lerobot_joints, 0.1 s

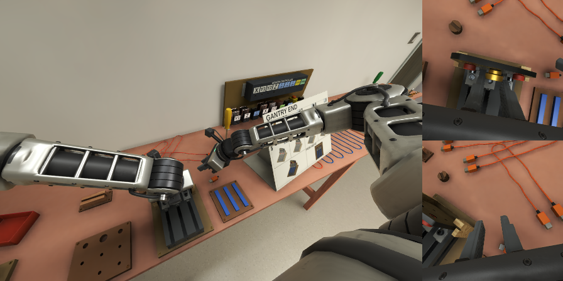R joints 89 57 -118 114 -125 27 -148, 464 -153 105, 45 46 -77, 71 -70 0, 27. L joints 95 7 -114 111 -119 74 -67, 390 -21 121, 42 0 -91, 0 -100 0, 25. Torso joints 475. Base. Camera 118 -35 538, 70 -31 -64, -41 -91 0
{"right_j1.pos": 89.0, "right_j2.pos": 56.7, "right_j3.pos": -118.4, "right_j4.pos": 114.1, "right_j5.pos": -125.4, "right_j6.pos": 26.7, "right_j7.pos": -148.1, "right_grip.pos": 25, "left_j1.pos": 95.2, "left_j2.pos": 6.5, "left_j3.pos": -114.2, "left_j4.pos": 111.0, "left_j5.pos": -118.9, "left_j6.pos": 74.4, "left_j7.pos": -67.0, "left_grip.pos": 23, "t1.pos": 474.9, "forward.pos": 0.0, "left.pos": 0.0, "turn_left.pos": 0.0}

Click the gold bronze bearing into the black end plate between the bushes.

{"right_j1.pos": 89.0, "right_j2.pos": 56.7, "right_j3.pos": -118.3, "right_j4.pos": 114.1, "right_j5.pos": -125.4, "right_j6.pos": 26.7, "right_j7.pos": -148.1, "right_grip.pos": 25, "left_j1.pos": 95.2, "left_j2.pos": 6.6, "left_j3.pos": -114.3, "left_j4.pos": 110.4, "left_j5.pos": -119.2, "left_j6.pos": 74.2, "left_j7.pos": -66.9, "left_grip.pos": 0, "t1.pos": 474.9, "forward.pos": 0.1, "left.pos": 0.0, "turn_left.pos": 0.0}
